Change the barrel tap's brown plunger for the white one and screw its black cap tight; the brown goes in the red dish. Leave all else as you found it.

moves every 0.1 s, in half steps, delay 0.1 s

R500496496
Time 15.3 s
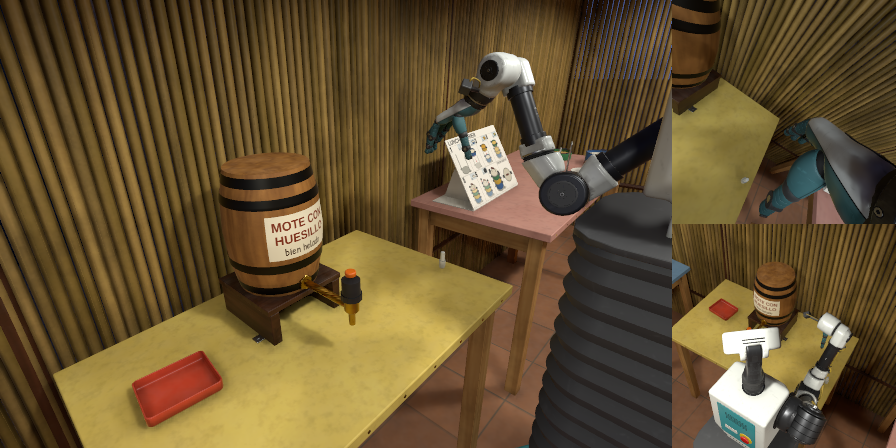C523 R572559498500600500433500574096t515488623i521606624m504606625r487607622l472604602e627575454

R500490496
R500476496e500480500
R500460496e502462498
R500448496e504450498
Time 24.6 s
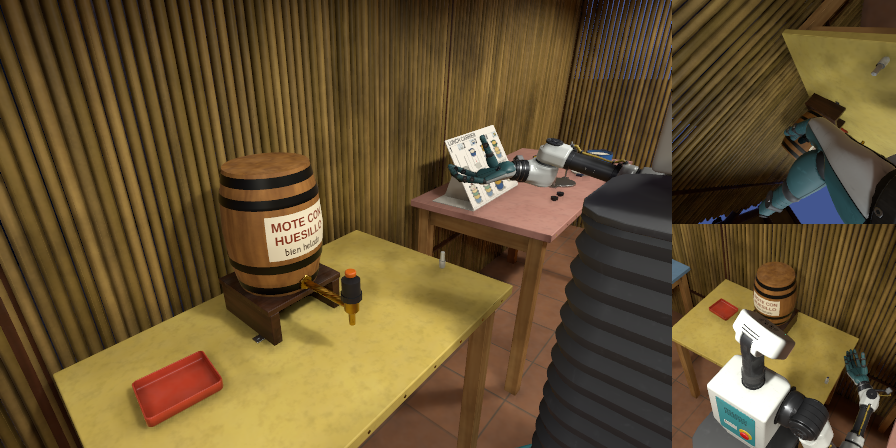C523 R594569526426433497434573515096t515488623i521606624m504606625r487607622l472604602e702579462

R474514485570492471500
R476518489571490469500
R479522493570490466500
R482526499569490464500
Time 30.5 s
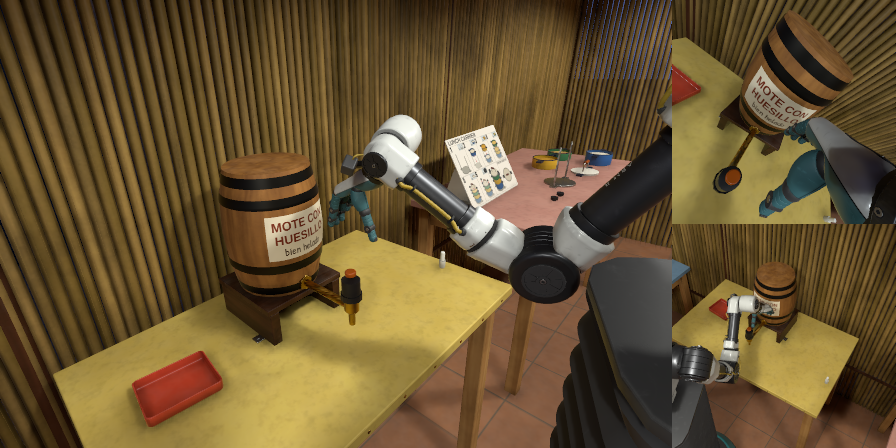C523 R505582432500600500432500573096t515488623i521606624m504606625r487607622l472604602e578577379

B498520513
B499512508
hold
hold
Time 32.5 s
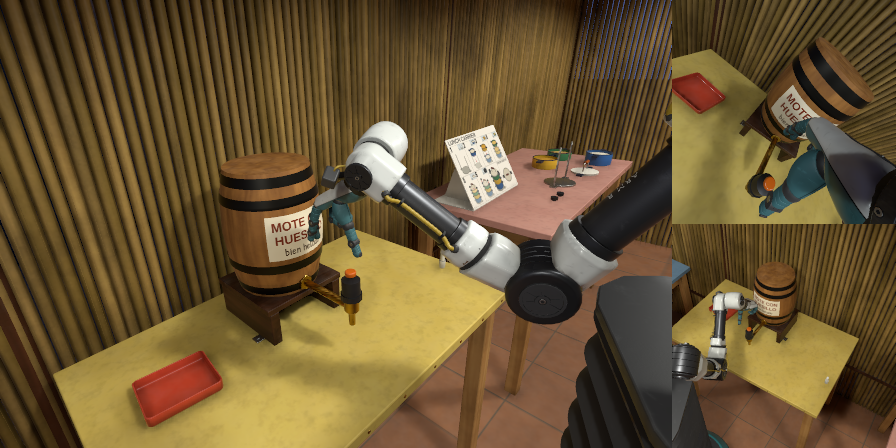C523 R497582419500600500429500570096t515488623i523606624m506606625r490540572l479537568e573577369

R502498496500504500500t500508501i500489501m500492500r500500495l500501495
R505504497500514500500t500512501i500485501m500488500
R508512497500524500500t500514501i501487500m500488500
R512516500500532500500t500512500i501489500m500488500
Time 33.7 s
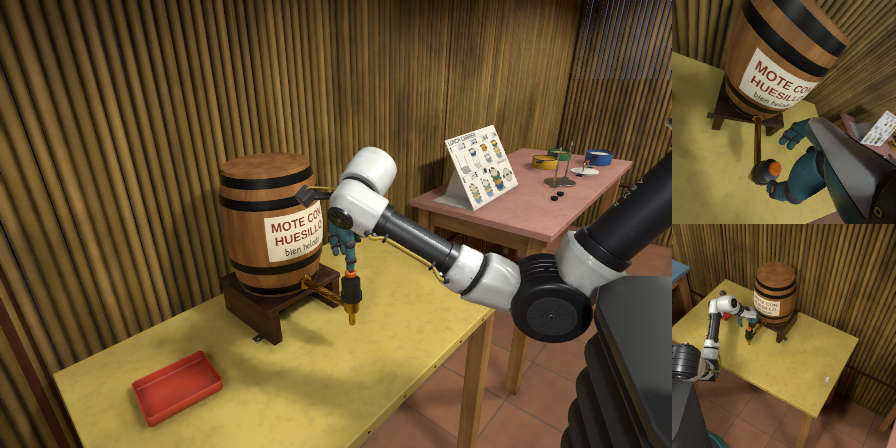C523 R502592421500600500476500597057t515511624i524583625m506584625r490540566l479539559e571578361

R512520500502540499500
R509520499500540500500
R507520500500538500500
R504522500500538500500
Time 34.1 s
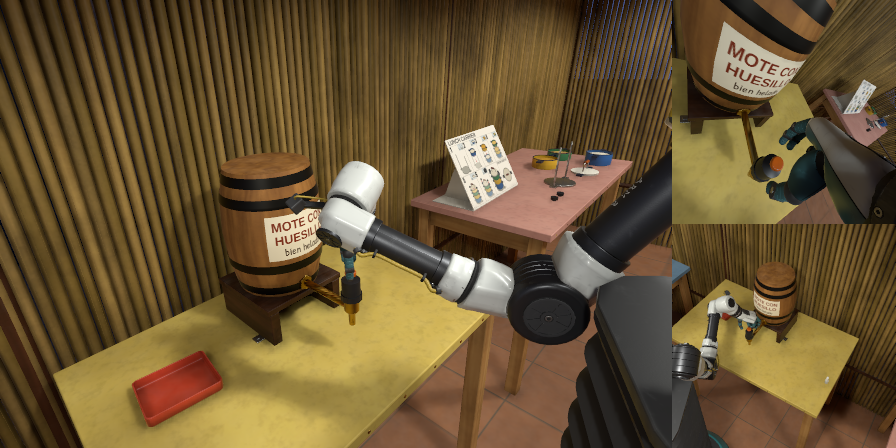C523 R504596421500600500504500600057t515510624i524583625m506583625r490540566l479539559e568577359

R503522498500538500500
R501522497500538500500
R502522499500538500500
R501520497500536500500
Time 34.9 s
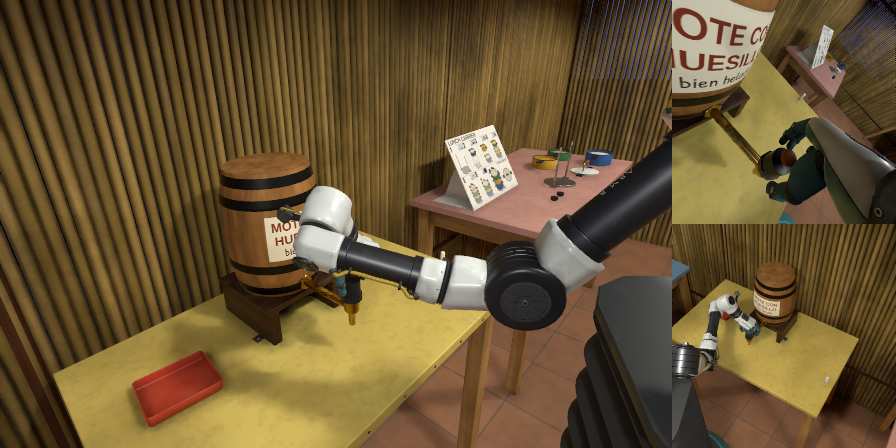C523 R505606421500600500552500586057t515510624i524583625m506583625r490540566l479539559e561572361

R502500496
R501498497500502500500
R501498497
R501498497
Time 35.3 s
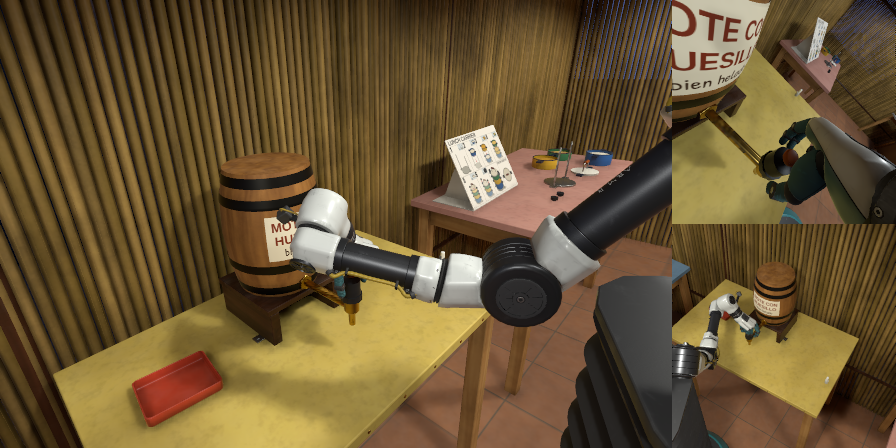C523 R505607421500600500556500583057t515510624i524583625m506583625r490540566l479539559e560571361

R501498497500502500500
hold
hold
hold
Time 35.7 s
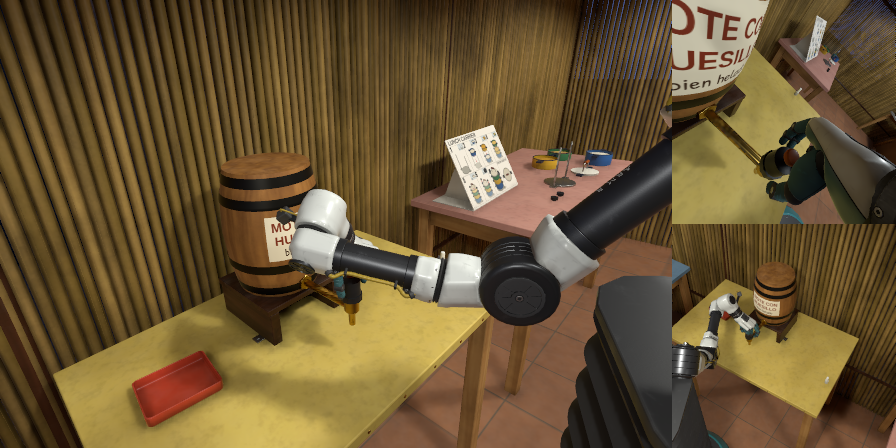C523 R504607421500600500557500582057t515510624i524583625m506583625r490540566l479539559e560571361

R502498499500502500500
hold
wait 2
Rt500508500i500492500m501492500
R501496497501498502500t500512500i500488500m501488500
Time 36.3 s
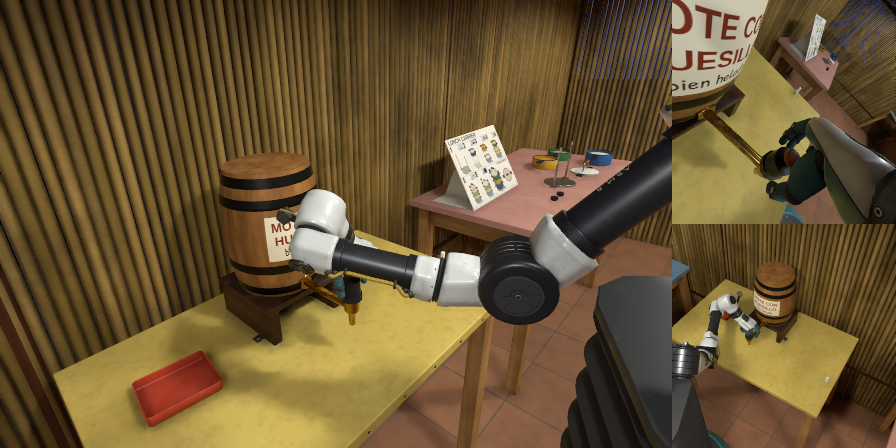C523 R505608422500600500558500582057t515510624i524583625m506583625r490540566l479539559e559571362

Rt500512500i500488500m500488500
R501496497502498499500t500510500i500488500m500488500
Rt500499500i500495500m500494500
R501496497500498500500t500506498i499497499m500497498
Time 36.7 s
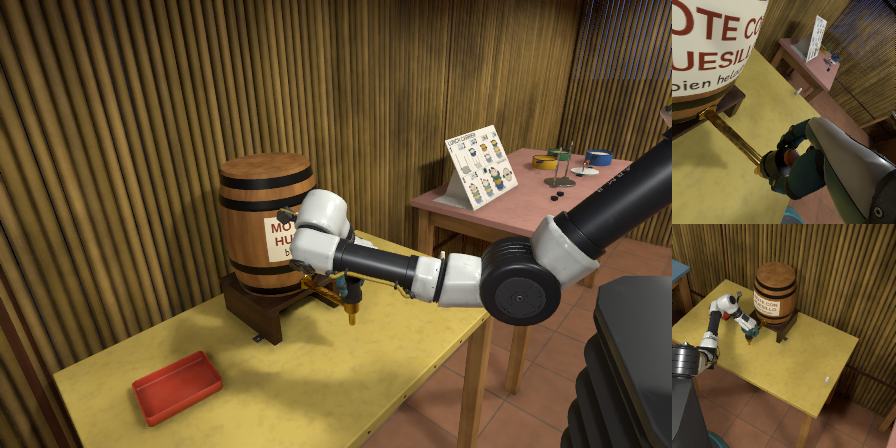C523 R504608422500600500557500582035t515521625i524570626m506570626r490540566l479539559e560571361

Rt502521494i498492497m499492495r500501498l500501498
R500498496500498500500t503534488i498485495m499486493r500500497l501500497
R502496496500498500500t504535488i498483495m499484494r500500497l501501497
R502494496500496500500t504535488i498482495m500482494r500500497l501501498
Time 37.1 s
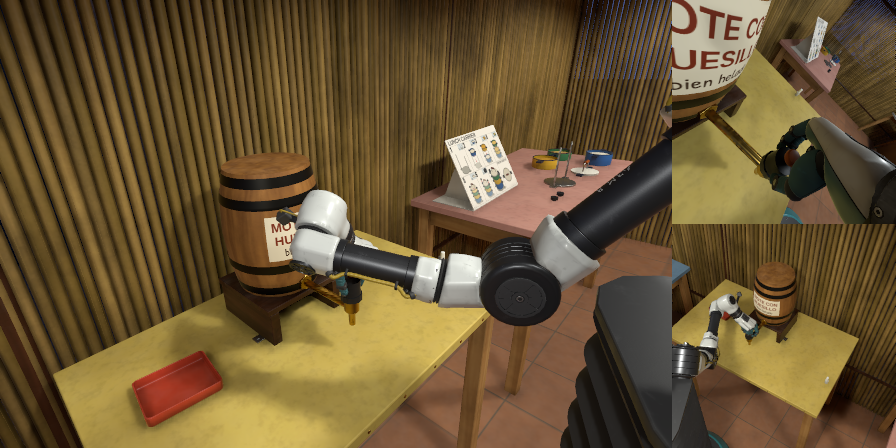C523 R504608422500600500556500583032t515523624i524569625m506569625r490540564l479539558e560571361

R502494499500482500500r500500497l500500498
R501496497500464500500m500482493r500500497l500500498
R501496497501432502500t502535487r500500497l500500498
R499496498501406502500
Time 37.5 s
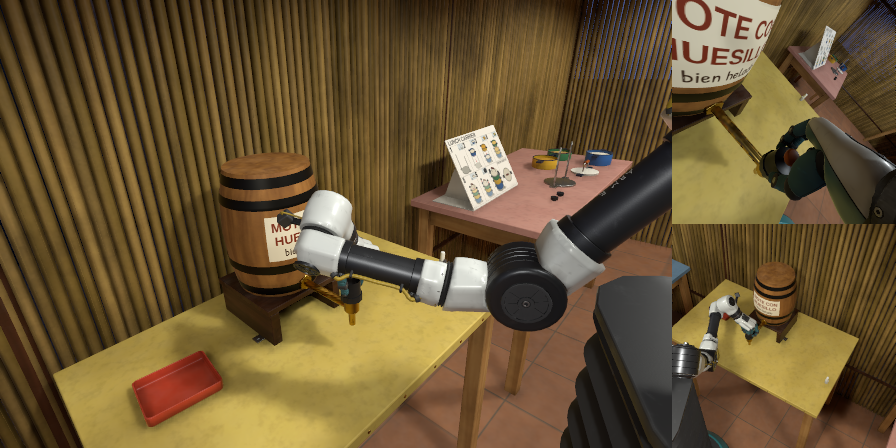C523 R505608422500600500545500589031t518523624i524569625m506568625r490540561l479540555e563573360

R499496498501390502500t496534487i497481494m500484493r500501497l500501498
R499496498500384500500
R499496498500384500500
R501496497500386500500t498534487i498481494r499501499l500501499
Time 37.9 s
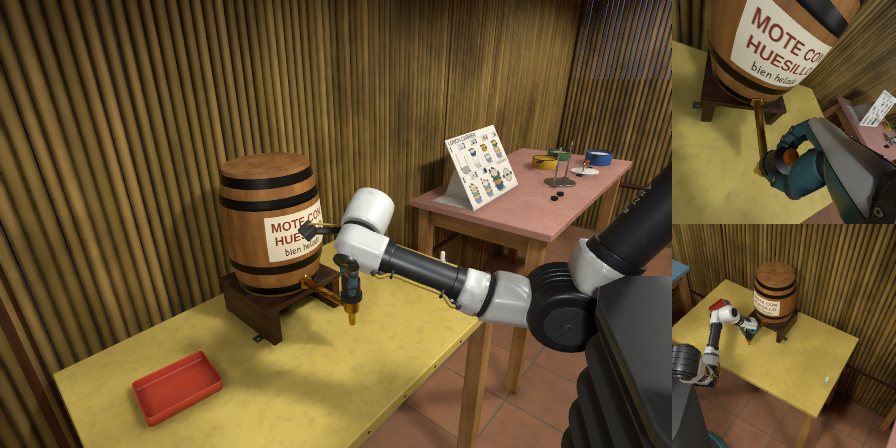C523 R505608422500600500476500597031t518523624i524569625m506569625r491541557l479541552e578581360

R501496497501386502500
R502496499501388502500
R502496499500388500500r500502499
R502496499500386500500
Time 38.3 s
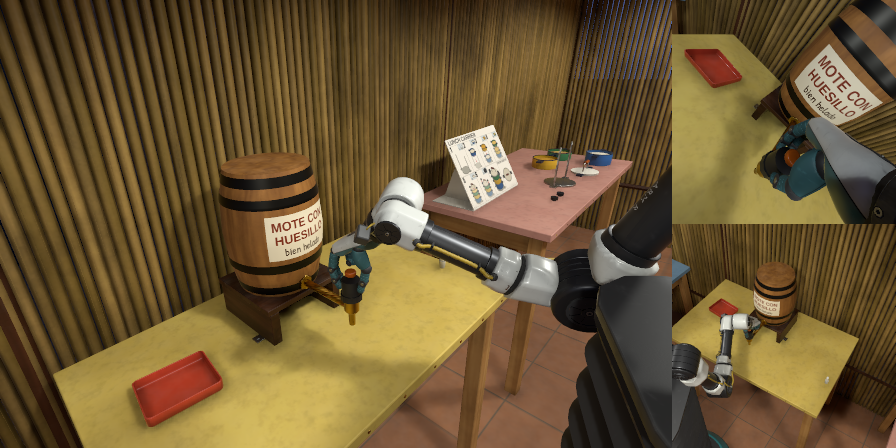C523 R504608421500600501414500550031t515523624i524569625m506569625r490541557l478542551e592582373

R502496499498386501500
R502496499497388499500
R502496499499388498500
R502496499499386498500
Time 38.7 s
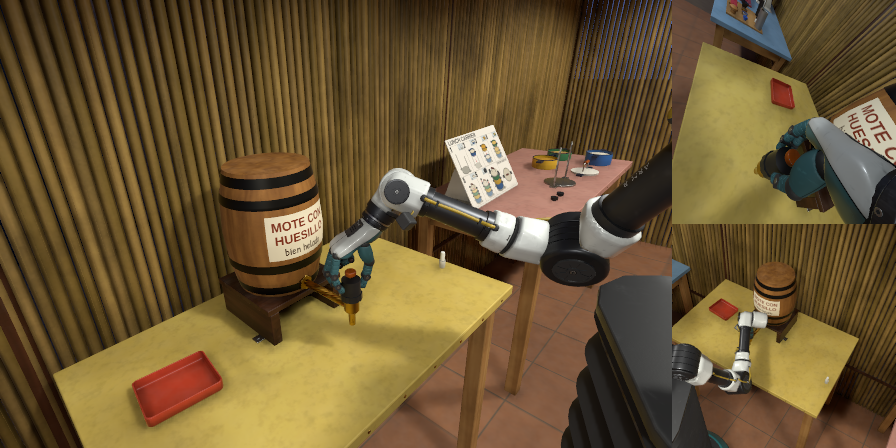C523 R504607421500600501403500474031t514523624i525569625m506569625r490543556l478542551e594574391

R501496502497386499500
R500496500497392499500
R502496499499428498500
hold
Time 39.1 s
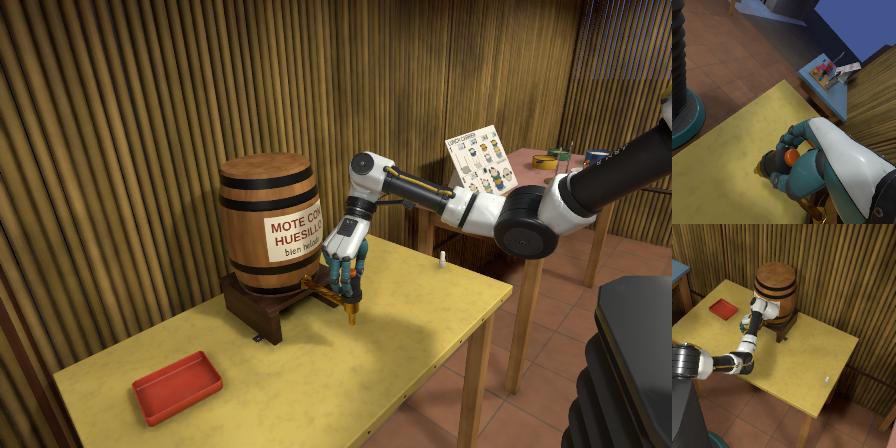C523 R504607421499600500449500414031t514523624i525569625m506569625r490543556l478542551e576564395

R502496499
R502496499500500500500t503534487
hold
hold
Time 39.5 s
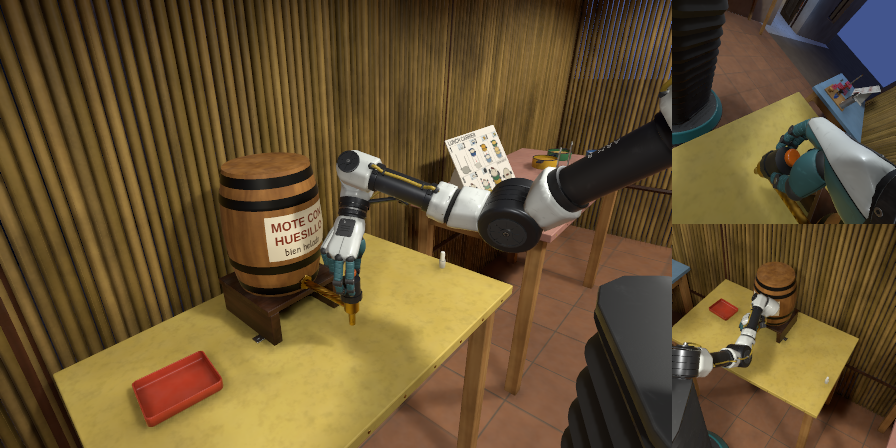C523 R505607421499600500461500408031t514523624i525569625m506569625r490543556l478542551e572561395

Rt501518496i498491498m500491497
Rt499500500i500499500m500499500
R501496497501502497500t500498500i500502500m500502500
R502496499501510497500t500496500i500504500m500504500
R502498499499546498500t500492500i499509500m500509500r500499502l500499501
R503498498500586500500i499509500m500507500r500497503l500500503
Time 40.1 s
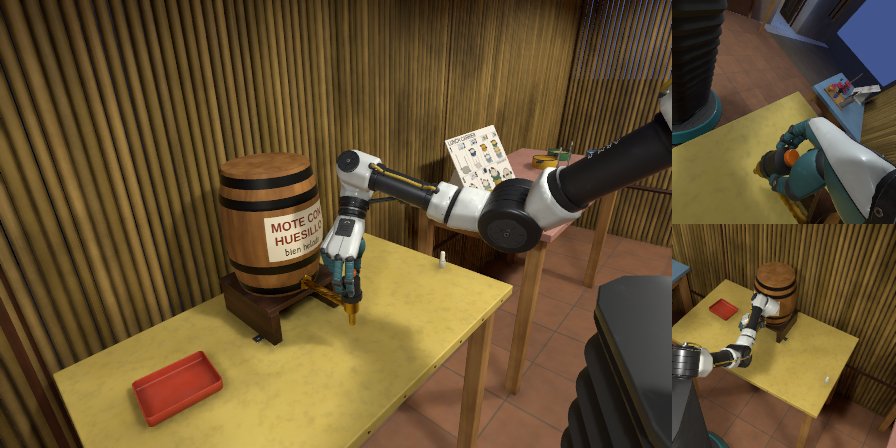C523 R504607421500600501459500409037t515520624i525571625m506572625r490543556l478542551e572562395

R507498496500608500500t500497500i499505500r500499505l500499504
R507494496498616501500i500501500r500499503
R502496496498616501500i500499500r500500502l501498505
R500498496500616500500r500500502l501498503
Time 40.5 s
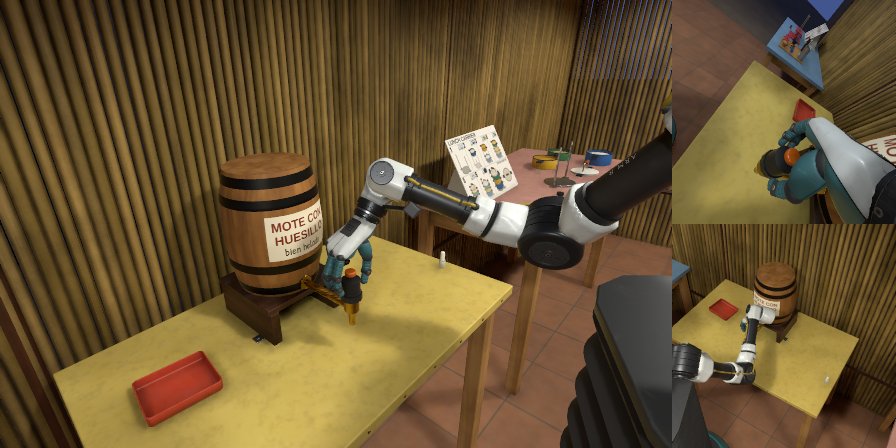C523 R505607422500600501411501454050t515514624i524579626m506578626r490541560l478541555e591571394

R497498495500614500500r500500502l501499503
R498498497501614502500r500500502
R499498498501616502500r500500502
R502500499502616499500r500500502l500500501
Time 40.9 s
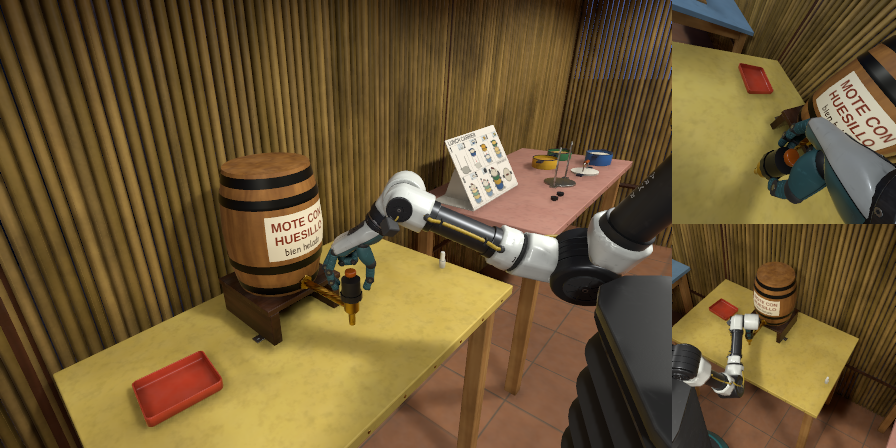C523 R504607421500600500405500531049t515515624i524579626m506579626r490541563l479539559e595581379

R501498497501616497500r500500502
R501498497501618497500
R501498497501620497500
R501498497501620497500
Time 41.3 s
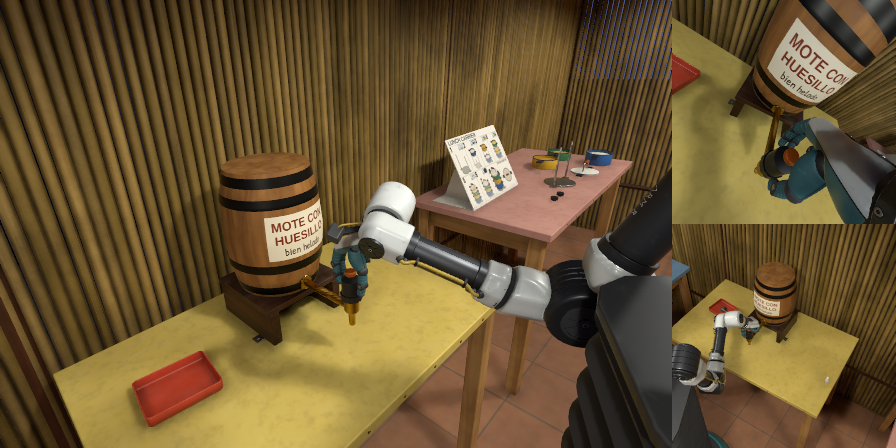C523 R505607422499600499457500590049t515515624i524578626m506579626r490541565l479539560e583583362

R500496496501620497500
R501496497501622497500
R501496497502596496500
R501494497502552496500
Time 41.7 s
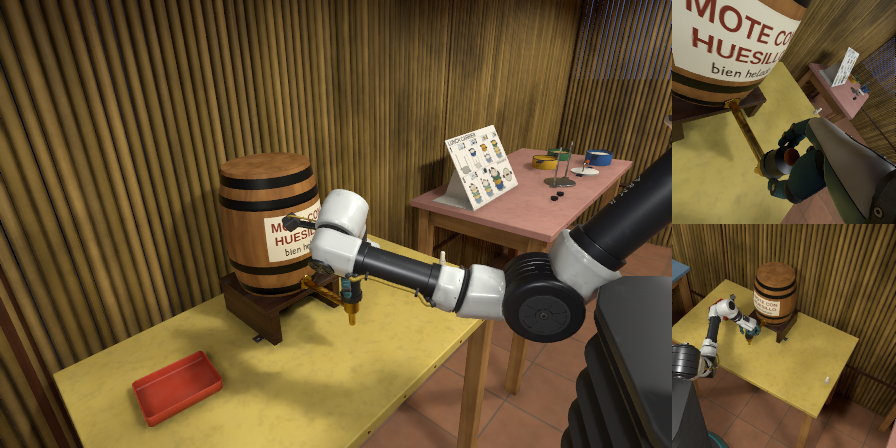C523 R504608421499600499537501593049t515515624i524578626m506579626r490541565l479539560e565575360

R502494496
hold
R502496496500500500500
Rt500506500i500494500m500494500
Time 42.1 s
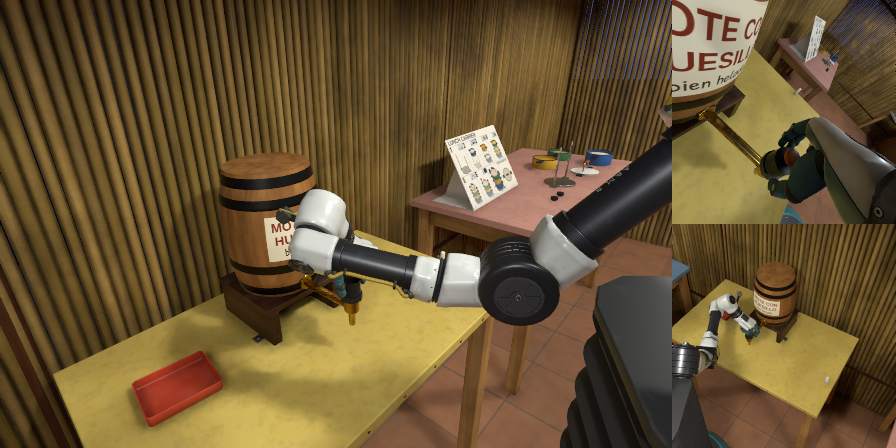C523 R505607422500600500557500582049t515515624i524578626m506579626r490541565l479539560e560571361

R501498497t501504500i500498500m500498500
Rt501515498i499492499m500493498r500500499l500500498
R501498497500498500500t500504500i500494500m500495500r500499501l501500500
Rt500498500
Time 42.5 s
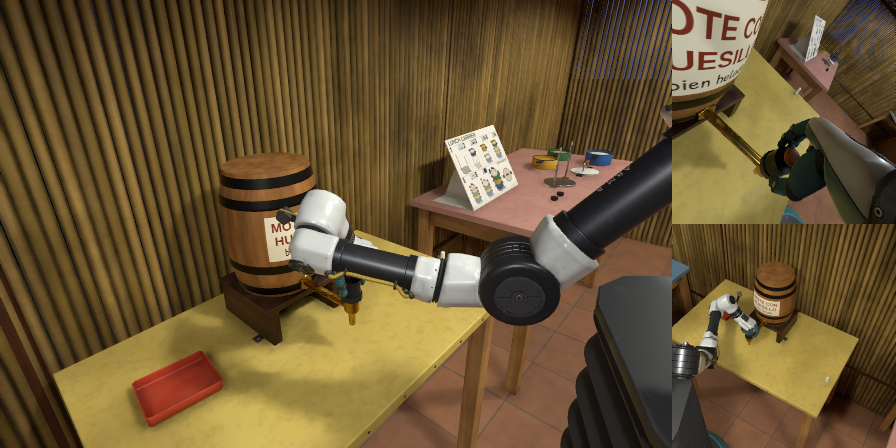C523 R505607421500600500557500582039t515521624i524574625m506574625r490541565l479539559e559571361

R503496498500498500500t500502500i500499500m500500501r500500501l500500501
R503496498500496500500t502518496i499493498m500494498r500501498l500500498
R501496497500482500500t503532490i498487496m500488495r500500497
R501496497501464502500t504536487i498484495m500485494r500500497l501500497
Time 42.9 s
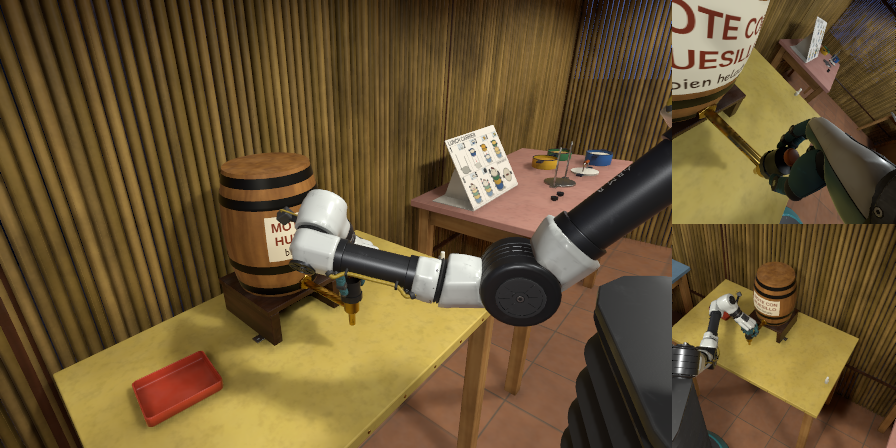C523 R505607421500600500556500583034t515522624i524571625m506571625r490540566l479539559e560571361

R502496499501432502500t503534487i498483495r500500497l501501497
R502496499500404500500t503532489r500500497
R502496499500390500500t502524493i499487497m499489497r500500497l500500498
R502496499501386502500t502522494i499488497m499490497r500500497l500500498
